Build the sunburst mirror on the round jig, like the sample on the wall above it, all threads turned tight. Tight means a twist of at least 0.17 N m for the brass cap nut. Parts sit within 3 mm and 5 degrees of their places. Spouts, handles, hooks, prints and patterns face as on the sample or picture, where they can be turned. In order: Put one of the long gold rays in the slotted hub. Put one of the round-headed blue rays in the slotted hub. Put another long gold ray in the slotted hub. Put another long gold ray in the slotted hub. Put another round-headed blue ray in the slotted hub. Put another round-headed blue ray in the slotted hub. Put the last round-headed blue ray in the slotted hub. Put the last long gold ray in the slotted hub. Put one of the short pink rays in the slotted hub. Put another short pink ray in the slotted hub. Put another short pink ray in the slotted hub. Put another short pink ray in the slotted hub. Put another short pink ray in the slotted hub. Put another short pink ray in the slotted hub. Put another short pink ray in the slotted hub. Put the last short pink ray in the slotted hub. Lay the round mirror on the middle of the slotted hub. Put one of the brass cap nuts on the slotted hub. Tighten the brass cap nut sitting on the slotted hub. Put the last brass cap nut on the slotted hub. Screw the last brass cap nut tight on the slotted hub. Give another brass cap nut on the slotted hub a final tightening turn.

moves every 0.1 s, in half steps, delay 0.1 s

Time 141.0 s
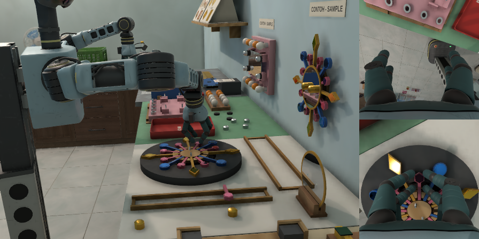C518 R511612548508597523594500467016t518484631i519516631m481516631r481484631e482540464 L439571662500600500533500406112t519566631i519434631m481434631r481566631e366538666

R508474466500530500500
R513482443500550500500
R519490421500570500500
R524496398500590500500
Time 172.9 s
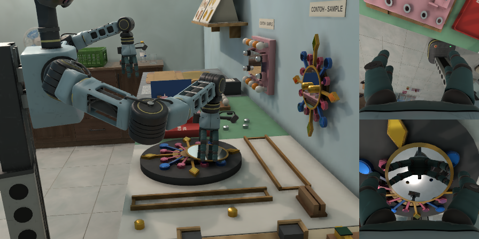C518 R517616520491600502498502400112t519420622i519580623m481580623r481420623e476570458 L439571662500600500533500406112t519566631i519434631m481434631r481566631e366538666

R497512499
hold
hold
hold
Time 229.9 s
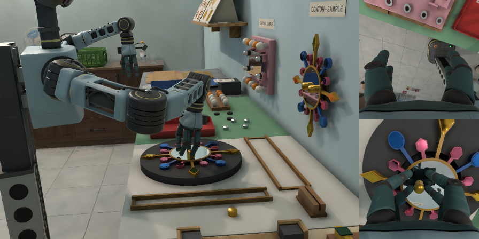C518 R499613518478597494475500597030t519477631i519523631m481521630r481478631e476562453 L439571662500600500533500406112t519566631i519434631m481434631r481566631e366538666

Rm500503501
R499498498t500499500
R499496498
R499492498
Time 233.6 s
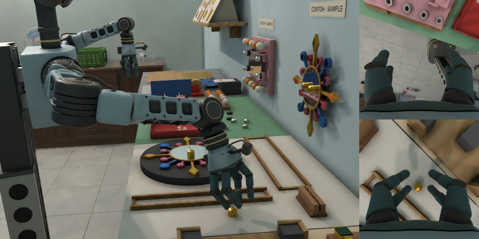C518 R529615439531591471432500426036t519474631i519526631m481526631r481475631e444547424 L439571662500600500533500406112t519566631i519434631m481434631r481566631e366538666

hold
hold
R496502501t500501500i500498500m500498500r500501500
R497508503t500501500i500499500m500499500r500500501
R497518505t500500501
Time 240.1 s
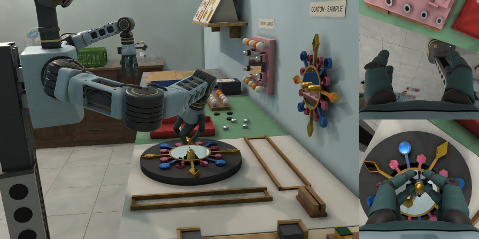C518 R501608535475591534581500559015t519485631i519516631m481517632r481483631e475559450 L439571662500600500533500406112t519566631i519434631m481434631r481566631e366538666

R501510496r500517493
R501510496
hold
R499506498m500482493
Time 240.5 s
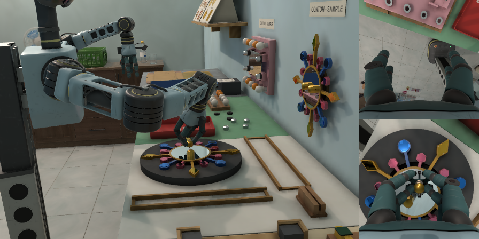C518 R501610534475591534581500559015t519485631i519516631m481517632r481483631e474560450 L439571662500600500533500406112t519566631i519434631m481434631r481566631e366538666

R497504499
R497506499m500482492r500518493
R497506499
R497508499
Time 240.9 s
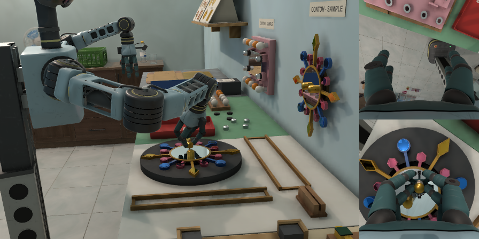C518 R501611534475591534581500559015t519485631i519516631m481517631r481483631e474560450 L439571662500600500533500406112t519566631i519434631m481434631r481566631e366538666

Rm500481492
Rr500519492
hold
R499500498
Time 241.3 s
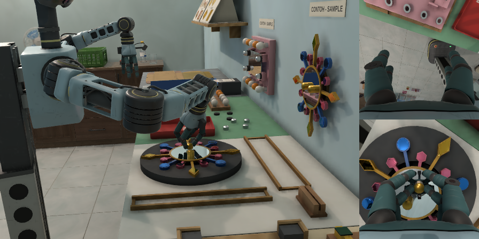C518 R501612534475591534581500559015t519485631i519516631m481516631r481483631e474560450 L439571662500600500533500406112t519566631i519434631m481434631r481566631e366538666

hold
hold
Rr500520492
R499498498500510500500m500480492
R499498498500526500500m500480491
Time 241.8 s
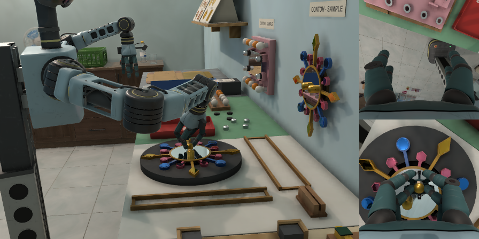C518 R501612534475591534581500559015t519485631i519516631m481516631r481483631e474560450 L439571662500600500533500406112t519566631i519434631m481434631r481566631e366538666

R502498499500548500500r500520491
R504500499500574500500r500521491
R506500500500598500500e472486459
R508500498500622500500
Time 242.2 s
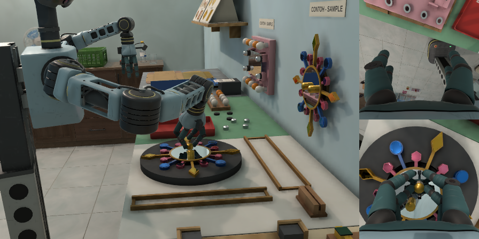C518 R502612535489591540597500526015t519485631i519516631m481516631r481483631e471559446 L439571662500600500533500406112t519566631i519434631m481434631r481566631e366538666

R507498496502636499500m500479491
R509498495501644497500
R508498491501646497500r500522491
R508498491502646499500
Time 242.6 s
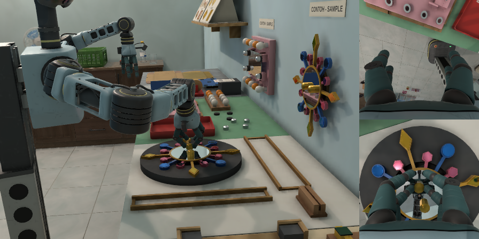C518 R504612535517591538591500459015t519485631i519516631m481516631r481483631e469558442 L439571662500600500533500406112t519566631i519434631m481434631r481566631e366538666

R505498490502648499500m500479490r500522490
R505498488501648497500e545522568
R502498487499648498500r500523490
R500498485499648498500m500478490
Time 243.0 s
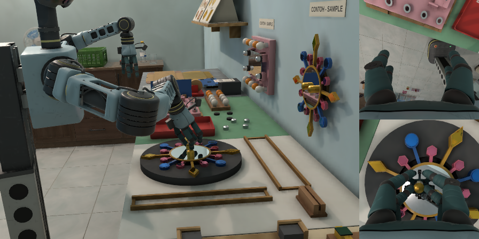C518 R506612533539591513531501405015t519485631i519516631m481516631r481483632e475562451 L439571662500600500533500406112t519566631i519434631m481434631r481566631e366538666

R496498487499648498500e545522601
R494498487497648499500r500524489e544496599
R492498488497648499500e543464593
R491498490497648499500e537440583
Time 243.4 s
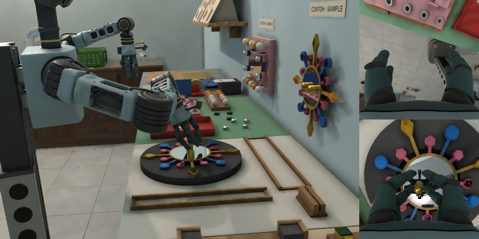C518 R505612530533591475441500419015t519485631i519516631m481516631r481483632e482562467 L439571662500600500533500406112t519566631i519434631m481434631r481566631e366538666

R489498491497646499500e529428571
R487498494499646498500e520426557
R488498495500648500500t500498500i500502500m500480491r500522489e515426548
R487498498500648500500m500481491e508450531
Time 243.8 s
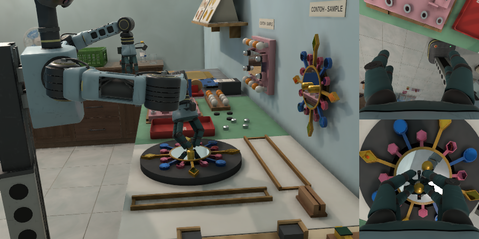C518 R503612529509591459402500480015t519485631i519516631m481516631r481483632e486551477 L439571662500600500533500406112t519566631i519434631m481434631r481566631e366538666

R487498500500648500500t500498500
R488498502500646500500m500481491
R491498505500646500500
R492498507500646500500m500481491r500521490
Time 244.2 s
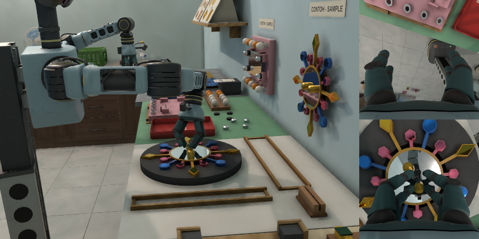C518 R501612529475591466420500560019t519483631i519517631m481517631r481484631e486549477 L439571662500600500533500406112t519566631i519434631m481434631r481566631e366538666

R494498506500640500500m500481491
R496498506500628500500m500482491r500520490
R497498505500606500500
R499498504500584500500
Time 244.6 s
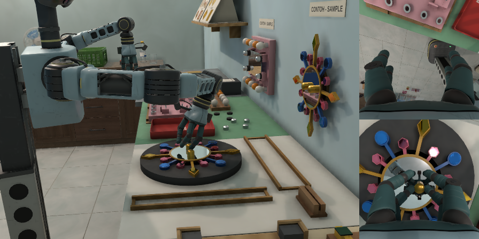C518 R500612531458591493485500599019t519483631i519518631m481517631r481484631e484551468 L439571662500600500533500406112t519566631i519434631m481434631r481566631e366538666

R499498503500556500500m500481492r500519491
R498498501500532500500
Rr500518492
hold
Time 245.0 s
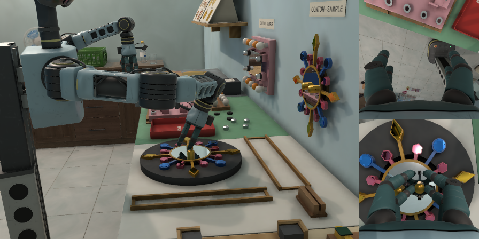C518 R500613532458591507517500599019t519483631i519518631m481517630r481484630e482552464 L439571662500600500533500406112t519566631i519434631m481434631r481566631e366538666

hold
Rr500517492
R497498499502496499500t500494500i500506500m500487494r500511494
R497496497502482499500t500493500i500507500m500489495r500509495
R496494495500464500500m500491495r500508495
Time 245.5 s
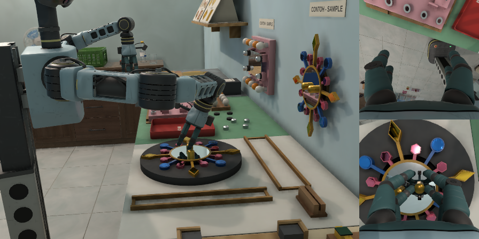C518 R499613532458590507515500599027t519479631i519521631m481517630r481483630e482552464 L439571662500600500533500406112t519566631i519434631m481434631r481566631e366538666

R498494492499436498500m500492496r500507496
R499494492499412498500m500493497r500505497e517486553
R501494489499388498500m500495497r500504497
R503494489499370498500m500496498r500503498
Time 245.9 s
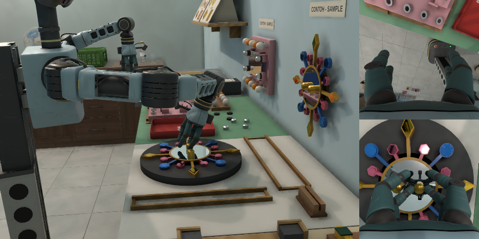C518 R499612531459591492480500598033t519476631i519524631m481517629r481483629e485550471 L439571662500600500533500406112t519566631i519434631m481434631r481566631e366539666

R505494488500358500500m500497499r500502499
R507494489498352501500m500498500r500501500
R510498491498352501500m500499500r500499500
R510498493499352498500m500501500
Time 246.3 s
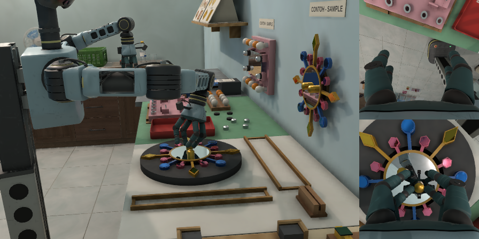C518 R501611529477591465416500554033t519476631i519525631m481518629r481482629e486548478 L439571662500600500533500406112t519566631i519434631m481434631r481566631e366539666

R513498494499352498500m500501500r500498501
R511500496500350500500m500502501r500497502e496472482
R513500500498352501500m500503501r500495502e493472466
R510500505498352501500m500503501
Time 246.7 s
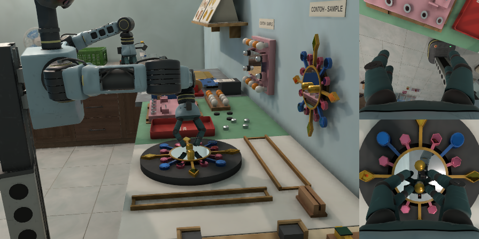C518 R504611528512591460404500472033t519476631i519525631m481520630r481479630e486544476 L439571662500600500533500406112t519566631i519434631m481434631r481566631e366538666

R509498508500352500500m500503501
R505498509500352500500m500503501
R503498510500352500500
R501498510500352500500e462492407
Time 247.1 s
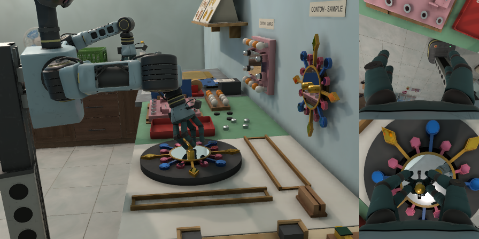C518 R506612530538591482458500409033t519476631i519525631m481523631r481476631e482542464 L439571662500600500533500406112t519566631i519434631m481434631r481566631e366538666

R497498511500350500500e454496403
R495498510502350499500e449500411
R492500509502352499500e448504418
R492498509502352499500
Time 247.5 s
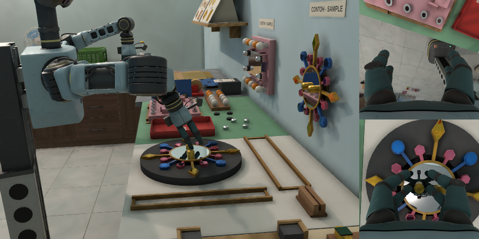C518 R506612533538591516541499409033t519476631i519525631m481524631r481476631e475541449 L439571662500600500533500406112t519566631i519434631m481434631r481566631e366539666

R490498507502352499500
R491498505503352501500
R490498501503352501500
R490498501503354501500
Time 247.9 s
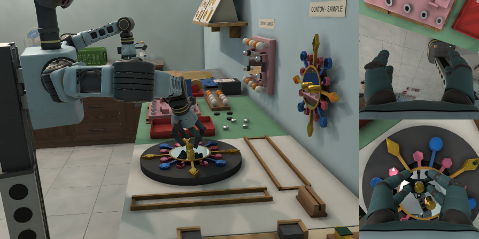C518 R504612535513591539595499470033t519476631i519525631m481524631r481476631e471543444 L439571662500600500533500406112t519566631i519434631m481434631r481566631e366539666

R487500500503364501500
R487500500503380501500t500506500i500494500m500495500r500504500e534508546
R489500497503404501500e531504545
R492500496503426501500t500506500m500495500r500504500e525502538
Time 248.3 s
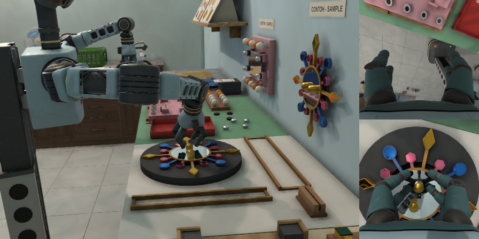C518 R501612535479591536587500549026t519480631i519521631m481521631r481478631e475544450 L439571662500600500533500406112t519566631i519434631m481434631r481566631e366538666

R494500496502454499500t500504500i500495500m500495500r500504500
Rr500504500
Rt500503499i500495499m500495499r500504499
Rt500506497i500490496m500490496r500510497
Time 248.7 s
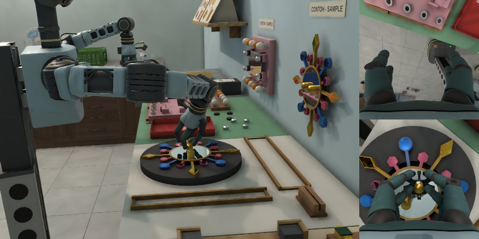C518 R501612535472591532576500565018t519483631i519517631m481519632r481480631e477544453 L439571662500600500533500406112t519566631i519434631m481434631r481566631e366538666

Rt500501500i500499500m500497500r500504500
Rt500499501i500502501m500497500r500504500
R498500501500510500500m500497500r500505500
R500500500500526500500i500503501
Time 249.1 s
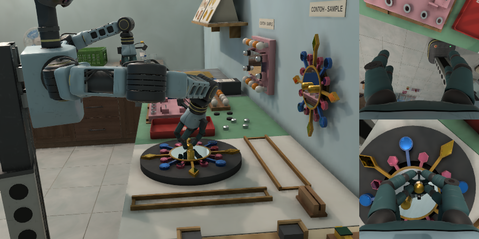C518 R501612535473591532576500565014t519484631i519515631m481518632r481481632e477544452 L439571662500600500533500406112t519566631i519434631m481434631r481566631e366538666

R503502501500550500500m500496499r500506499
R505500503500574500500m500495499
R507500502500600500500r500507499
R509500501500622500500m500495498r500507498e471484461
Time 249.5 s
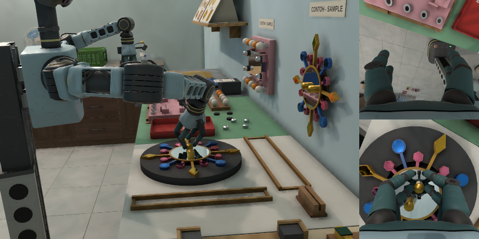C518 R502612535483591538592500540016t519484631i519516631m481518632r481481632e474544448 L439571662500600500533500406112t519566631i519434631m481434631r481566631e366538666

R510500499502638499500m500495498r500508498
R512500498502646499500m500495498
R511498496504648499500m500495498r500508497
R511498494504650499500r500509497
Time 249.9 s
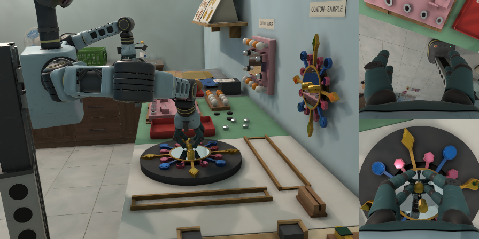C518 R504612535515591538594499465016t519484631i519516631m481517631r481482632e471542444 L439571662500600500533500406112t519566631i519434631m481434631r481566631e366538666

R510498491504650499500
R507498489502650499500m500494498e545492569
R506498487501650497500r500509497e551490587
R504498486501650497500e549494595
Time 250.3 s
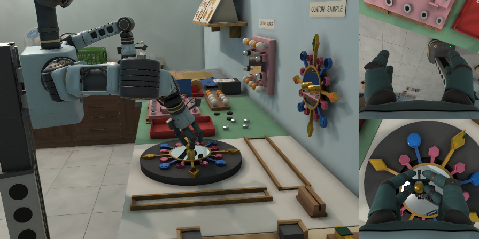C518 R506612533538591515536500407016t519484631i519516631m481517631r481482632e477541454 L439571662500600500533500406112t519566631i519434631m481434631r481566631e366538666

R500498485499650498500e544500599
R495498485499650498500m500493498r500510497
R491498486499652498500
R489498487499650498500
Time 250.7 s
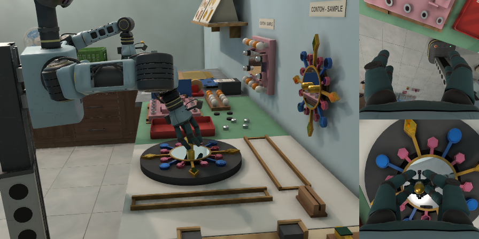C518 R506612530537591481454500411016t519484631i519516631m481517631r481483631e484542469 L439571662500600500533500406112t519566631i519434631m481434631r481566631e366538666

R488500489500650500500m500492498
R486500490500650500500r500510497e511518553
R486500494500650500500r500510497e507522536
R484498497500648500500m500491497r500510496e505520522
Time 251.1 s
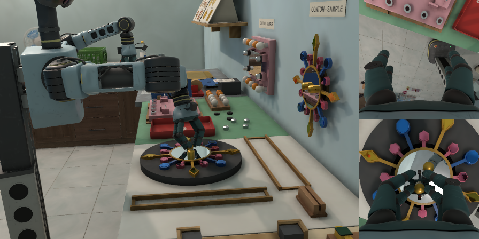C518 R504612528505591458401500488016t519484631i519516631m481518632r481483632e486545478 L439571662500600500533500406112t519566631i519434631m481434631r481566631e366538666

R485500499500648500500t500498500i500501500m500493497r500508496e502522506
R486500502500648500500
R487500504500648500500m500493497r500507496
R490498507500648500500
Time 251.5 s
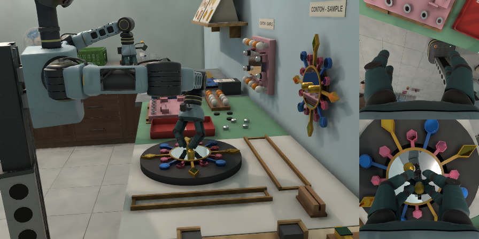C518 R501612529476591466419500558018t519483631i519517631m481518631r481483631e486549477 L439571662500600500533500406112t519566631i519434631m481434631r481566631e366539666

R492498509500642500500
R494498508500630500500
R496498508501608502500r500508498
R497498505501584502500
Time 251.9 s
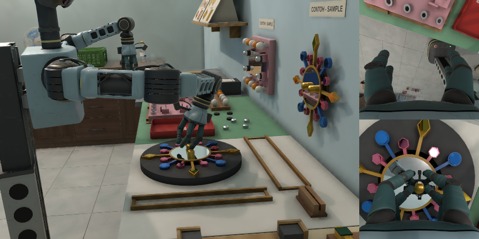C518 R499613531459591493485500599019t519482631i519517631m481517631r481483630e484551468 L439571662500600500533500406112t519566631i519434631m481434631r481566631e366539666

R499498504502558499500r500507498
R498498501502532499500
Rr500507498
Rm500493498
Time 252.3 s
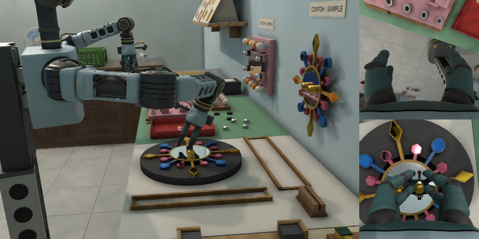C518 R499612532458591508517500598019t519482631i519517631m481518631r481483631e482551464 L439571662500600500533500406112t519566631i519434631m481434631r481566631e366539666

hold
hold
R499496496500482500500t500493500i500507500m500501499r500499499
R499496496500464500500m500502499r500498499
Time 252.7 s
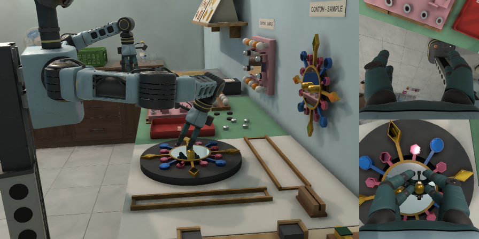C518 R499612532458590506513500599024t519479631i519520631m481519631r481482631e482551464 L439571662500600500533500406112t519566631i519434631m481434631r481566631e366539666

R498494494499436498500m500503499r500496499
R499496492499412498500m500503499r500496500
R501496489499386498500m500504500r500496500
R504496486498368501500m500504501r500496501e516482564
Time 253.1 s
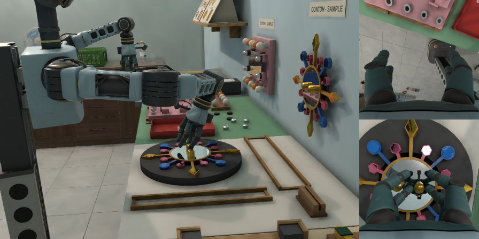C518 R500612530461591485463499593033t519475631i519524631m481522630r481478630e485551471 L439571662500600500533500406112t519566631i519434631m481434631r481566631e366538666

R505496488498358501500
R507498489498354501500
R508498491500352500500
R510498493499352498500
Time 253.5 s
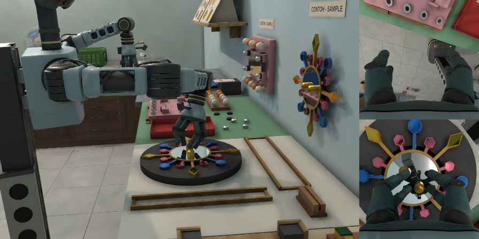C518 R501612529481591462410500544033t519475631i519524631m481524631r481476631e486547478 L439571662500600500533500406112t519566631i519434631m481434631r481566631e366539666

R513498496499352498500
R512498498500352500500
R511500503498352501500e494476468
R510500505500350500500e489472453
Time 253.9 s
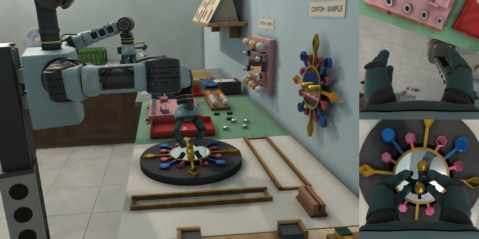C518 R504612528516591461407500462033t519475631i519524631m481524631r481476631e486544476 L439571662500600500533500406112t519566631i519434631m481434631r481566631e366539666

R508500506500350500500
R506498506500352500500
R503498510500352500500
R501498510500352500500
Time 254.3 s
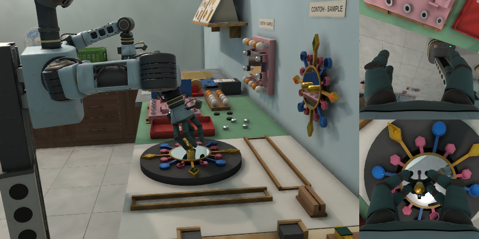C518 R507612531540591486468500405033t519475631i519524631m481524631r481476631e482541464 L439571662500600500533500406112t519566631i519434631m481434631r481566631e366538666

R497500511500352500500e456500407
R495498510500352500500e450498411
R493498511502352499500
R492498509502352499500
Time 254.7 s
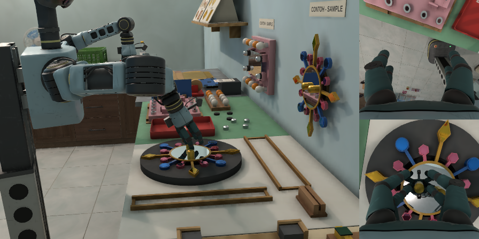C518 R506612534536591520550499413033t519475631i519524631m481524631r481476631e475541450 L439571662500600500533500406112t519566631i519434631m481434631r481566631e366539666

R492498507502352499500
R490498503503352501500
R490498501503352501500
R488498502503354501500e517508520
